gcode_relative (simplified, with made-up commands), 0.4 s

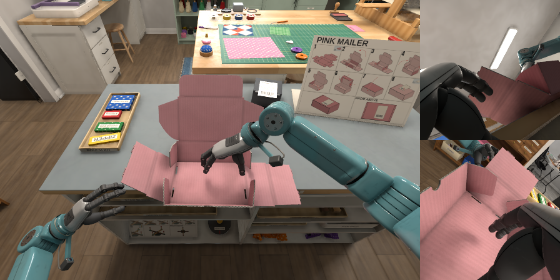R 464 -42 856, -5 2 -100, 11 99 1, 93, tips 15 -7 124, 21 101 126, 4 101 125. L 391 260 810, 50 -81 -32, -17 27 -95, 78, tips 15 -1 124, 22 -93 125, 4 -93 125. Base. Head 0 48. Camera 159 0 1330, 67 0 -74, 0 -100 0

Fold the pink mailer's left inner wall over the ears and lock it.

T1 G91 G1 X2.6 Y-10.1 Z46.3 A6.2 B6.4 C-7.5 S61.2
T1 M100 (thumb) 0.2 9.6 0.2
T1 M100 (index) -0.1 -10.9 0.2
T1 M100 (middle) 0.0 -10.3 0.0
T2 G91 G1 X-53.6 Y-4.0 Z8.9 A0.6 B0.1 C-0.8 S77.7
